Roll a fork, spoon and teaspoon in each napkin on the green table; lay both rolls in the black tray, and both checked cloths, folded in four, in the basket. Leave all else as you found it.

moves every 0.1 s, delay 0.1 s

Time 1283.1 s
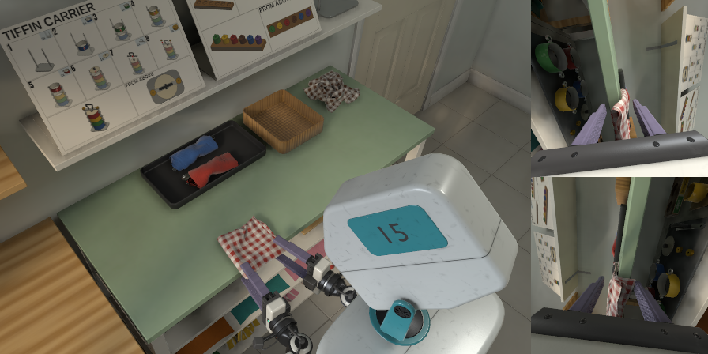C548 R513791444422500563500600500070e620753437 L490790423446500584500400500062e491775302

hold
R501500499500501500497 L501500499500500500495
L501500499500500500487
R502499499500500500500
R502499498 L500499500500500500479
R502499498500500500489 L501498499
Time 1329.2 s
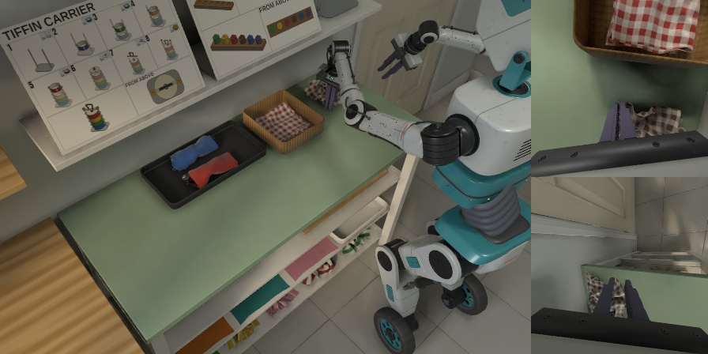C548 R620765628463587533541547422024e718722599 L568789603496600502418496558005e580734528

hold
hold
L500504500
hold
hold
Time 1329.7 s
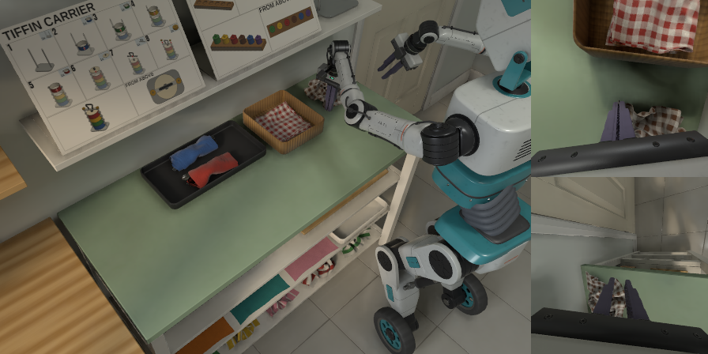C548 R620765628463587533541547422024e718722599 L568789603496600502418496558002e580734528

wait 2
R499501501500499499500 L500503499501500500500
R499501501500498498500 L500502499502500502500
R498502501501496497500 L501500498502500503500
R497503501501494497503 L502497498503500505500
R496503501502493496500 L502495497503501505500
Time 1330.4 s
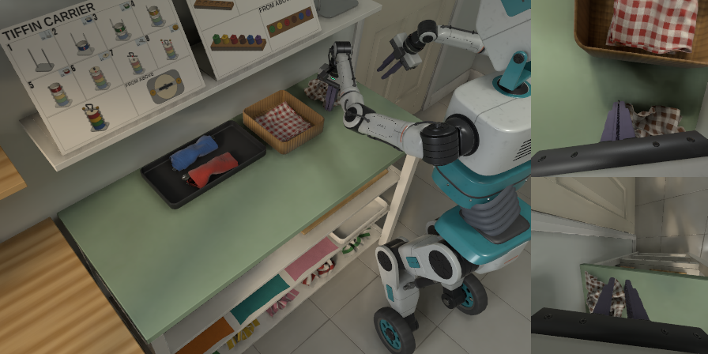C548 R619766628464588533545547424024e716722599 L568789603494600505418492557002e579737526

R496503502502492494500 L503494495504502505500
R495504502502492494500 L505494493504503506500
R496504502502492494500 L505494490504504506500
R496504502502492494500 L506494489504504505500
R496503502502491494500 L506495488504504505500
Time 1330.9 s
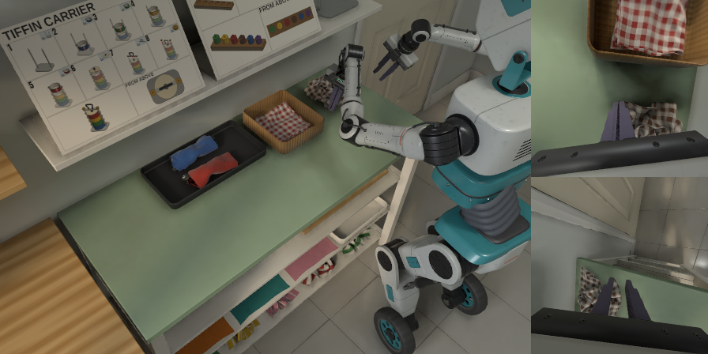C548 R617768629469590530560544433027e711720598 L570786599483598513423479560002e576744520

R496504501502491494500 L506496487504504504500
R496504502502492495503 L506496485505505503500
R496503502501493495500 L506497484505505503500
R497502502501494496500 L506498485504504503500
R497502501501495497500 L505499489503503503500
